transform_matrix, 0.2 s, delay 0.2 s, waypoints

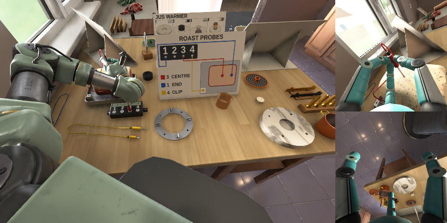R 334 -430 1123, 0 0 -100, 42 91 0, 142, tips 0 -82 147, 71 41 147, -71 41 147. L 516 542 1039, 45 89 4, 89 -45 0, 8, tips 0 15 147, 7 -7 145, -8 -7 144. Base. Head 25 51. Camera 94 32 1416, 57 27 -78, 43 -90 0
right matrix: -0.906 0.423 -0.001 0.334 0.423 0.906 0.002 -0.430 0.002 0.002 -1.000 1.123; gripper: 0.142; thumb: 0.000 -0.082 0.147; index: 0.071 0.041 0.147; middle: -0.071 0.041 0.147
left matrix: -0.016 0.893 0.450 0.516 -0.032 -0.450 0.892 0.542 0.999 0.000 0.036 1.039; gripper: 0.008; thumb: 0.000 0.015 0.147; index: 0.007 -0.007 0.145; middle: -0.008 -0.007 0.144
base: 0.000 0.000 0.000
head: 0.441 0.890

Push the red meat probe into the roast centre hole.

right matrix: -0.909 0.417 -0.004 0.334 0.417 0.909 0.000 -0.430 0.004 -0.001 -1.000 1.123
left matrix: -0.016 0.893 0.450 0.516 -0.032 -0.450 0.892 0.542 0.999 0.000 0.036 1.031; gripper: 0.013; thumb: 0.000 -0.013 0.130; index: -0.019 0.011 0.122; middle: 0.018 0.010 0.122
base: 0.000 0.001 -0.001
